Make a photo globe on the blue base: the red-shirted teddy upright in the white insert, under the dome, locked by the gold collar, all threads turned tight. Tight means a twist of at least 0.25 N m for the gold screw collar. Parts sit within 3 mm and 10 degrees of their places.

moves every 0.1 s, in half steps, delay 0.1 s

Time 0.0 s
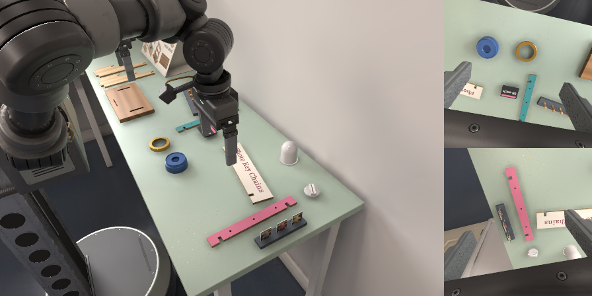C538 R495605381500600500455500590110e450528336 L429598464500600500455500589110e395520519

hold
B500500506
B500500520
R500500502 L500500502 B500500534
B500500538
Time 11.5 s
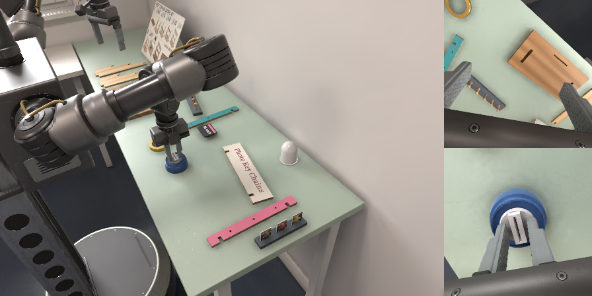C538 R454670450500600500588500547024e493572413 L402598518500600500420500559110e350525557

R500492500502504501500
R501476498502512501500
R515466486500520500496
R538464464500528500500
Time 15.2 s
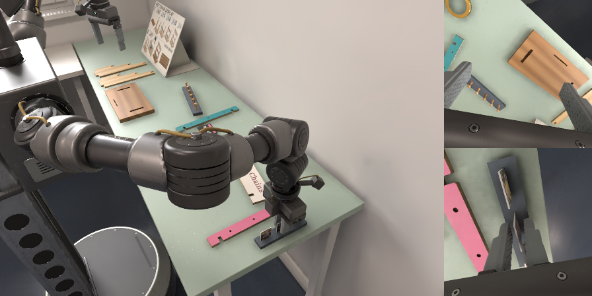C538 R532673378500600500547500412016e489583341 L402598518500600500420500559110e350525557

hold
R500498500500500500496
hold
R499500502500500500497
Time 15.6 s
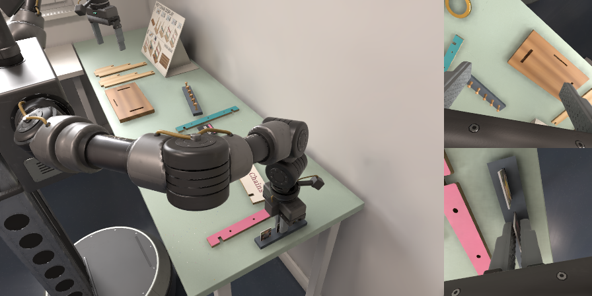C538 R532674378500600500547500412008e489583340 L402598518500600500420500559110e350525557

hold
R500500500500500500497
hold
hold
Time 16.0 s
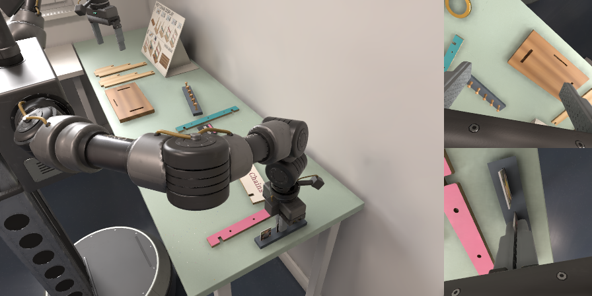C538 R532674378501600500547500412001e489583340 L402598518500600500420500559110e350525557

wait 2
R500484500
R498466499500498500500
R497440503500492500500
R489424507500484500500
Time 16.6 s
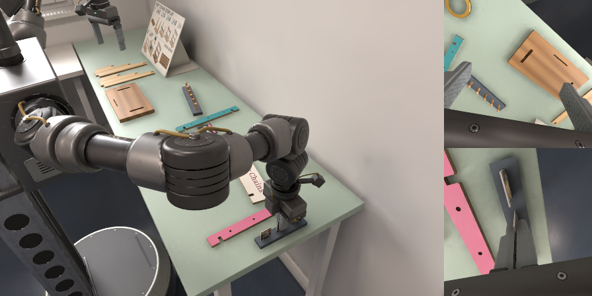C538 R532671378501600500547500412001e488582340 L402598518500600500420499559110e350525557

R465434533500476500505e492464500
R436458560499468502500e496472505
R415482579499462502500e502478513
R410494581500458500500
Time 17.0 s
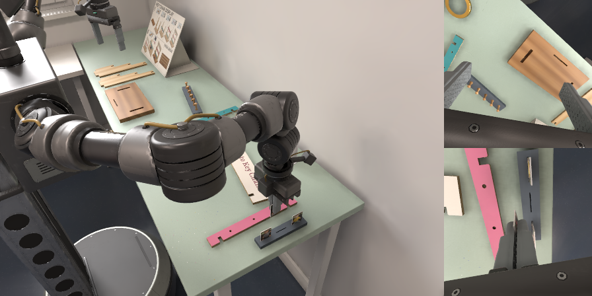C538 R526659384501600500560500420001e487576339 L402598518500600500420499559110e350525557

R410500583500454500490
R407500584499452502500
R407500584499450502500
R407502584499448502500e522480565
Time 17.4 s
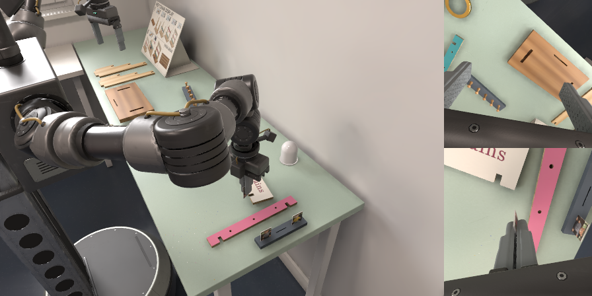C538 R508658400501600500581499441001e489573345 L402598518500600500420499559110e350525557

R407502584501444502500e521476575
R407500585501444502500e520474586
R407500584501444502500e519476596
R409502585502446501500e515480607
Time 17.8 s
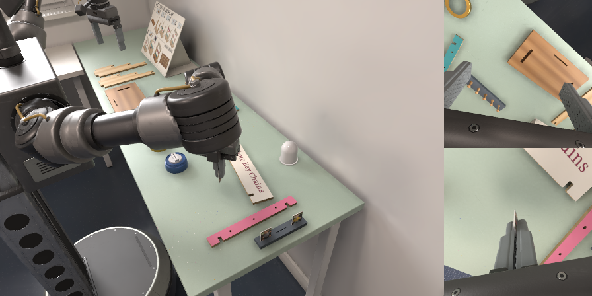C538 R491658416501600500597499474000e493569359 L402598518500600500420499559110e350525557

R409502585502448501500e511482614
R407500585501450502500e505486621
R408500583499452502500e496484629
R411502579499456502500e488486628
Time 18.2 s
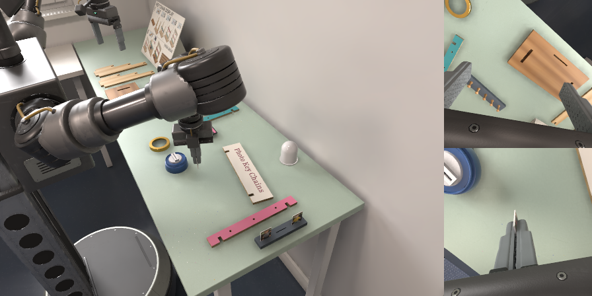C538 R473658432501600500600499509000e495565381 L402598518500600500420499559110e350525557

R422504570500460500500
R436508560502464501500
R457516539502470501500
R475520521501478502500
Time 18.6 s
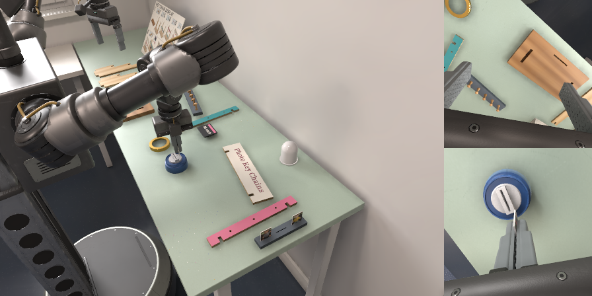C538 R458659447501600500593499537000e493563405 L402598518500600500420500559110e350525557

R489514509499486502500
R497506503
hold
hold
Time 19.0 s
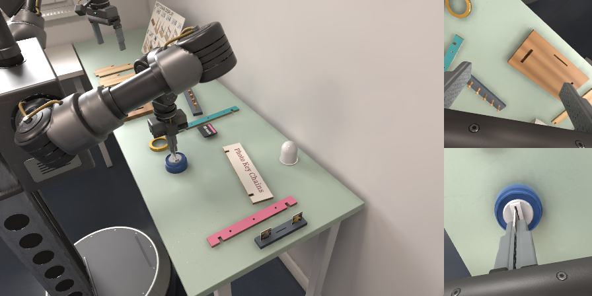C538 R454662449500600500588500547000e492565410 L402598518500600500420499559110e350525557

R500508500
R500514500
R499518502
R499514502
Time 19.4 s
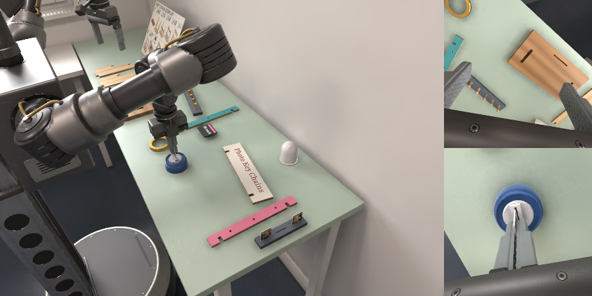C538 R454663450500600500588500547000e492566411 L402598518500600500420500559110e350525557

R500512500
R500512500
hold
hold
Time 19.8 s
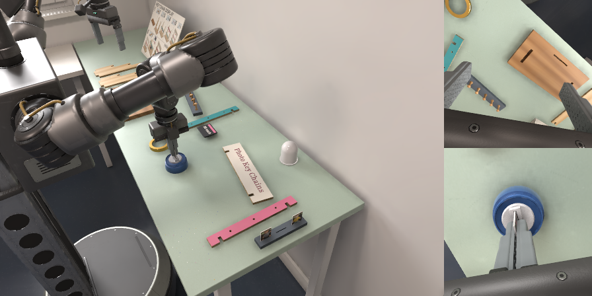C538 R454666450500600500588500547001e493569412 L402598518500600500420500559110e350525557

hold
R500500500501500498513
hold
hold
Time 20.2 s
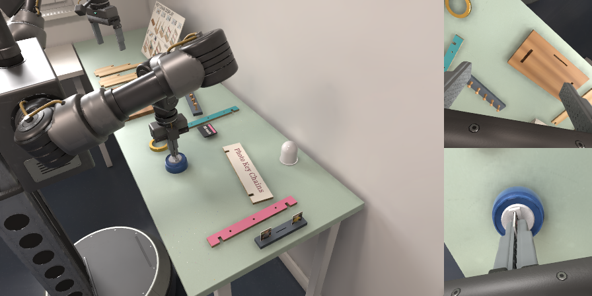C538 R454666450500600500588500547009e493569412 L402598518500600500420500559110e350525557

hold
R500492500
R500478500
R506460500
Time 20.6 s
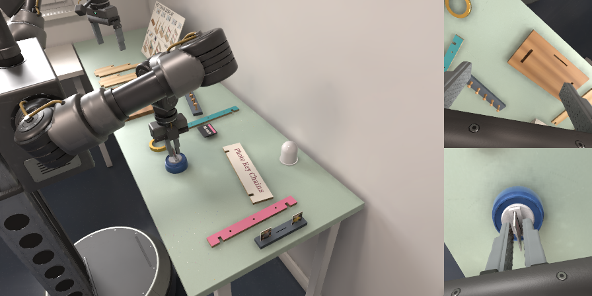C538 R454665450501600500588499547013e493569412 L402598518500600500420500559110e350525557

R517442499
R546446500500500500540e500458446
R582466500499498502540e507480435
R609488500499498502540e514502435
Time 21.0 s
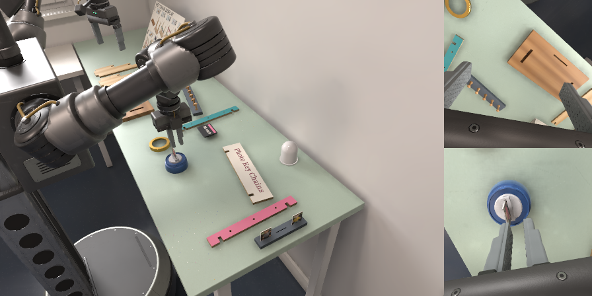C538 R460655450501600500588499547023e492561406 L402598518500600500420500559110e350525557

R621500501500498500540e515512446
R621502501501498498529
R618502503
R621502501501498498500
